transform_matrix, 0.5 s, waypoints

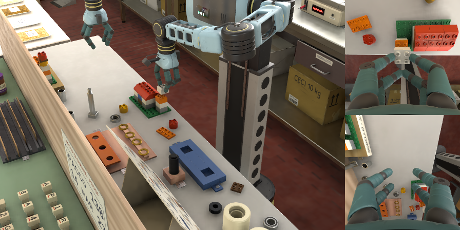R 406 -317 197, 0 0 -100, -96 29 0, 40, tips 19 -28 131, 19 28 131, -19 27 131, -19 -27 131. L 338 -16 103, 0 0 -100, -27 -96 0, 24, tips 18 20 130, 19 -21 131, -19 -5 125, -19 5 125. Base. Camera 1256 957 899, -57 -59 -57, -71 70 -2
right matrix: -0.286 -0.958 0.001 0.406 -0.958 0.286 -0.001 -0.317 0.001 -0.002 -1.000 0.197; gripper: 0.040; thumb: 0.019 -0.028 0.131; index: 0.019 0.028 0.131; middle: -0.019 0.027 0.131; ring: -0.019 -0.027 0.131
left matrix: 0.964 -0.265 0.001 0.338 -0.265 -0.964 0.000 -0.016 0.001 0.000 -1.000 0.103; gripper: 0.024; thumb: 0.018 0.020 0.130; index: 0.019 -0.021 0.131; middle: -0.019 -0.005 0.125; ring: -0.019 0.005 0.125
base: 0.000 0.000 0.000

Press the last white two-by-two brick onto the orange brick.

right matrix: -0.286 -0.958 0.001 0.406 -0.958 0.286 -0.001 -0.316 0.001 -0.002 -1.000 0.197; middle: -0.019 0.028 0.131
left matrix: 0.971 -0.240 0.001 0.345 -0.240 -0.971 0.009 -0.018 -0.001 -0.009 -1.000 0.095; gripper: 0.010; thumb: 0.018 -0.010 0.115; index: 0.019 0.022 0.104; middle: -0.019 0.018 0.109; ring: -0.019 -0.018 0.109
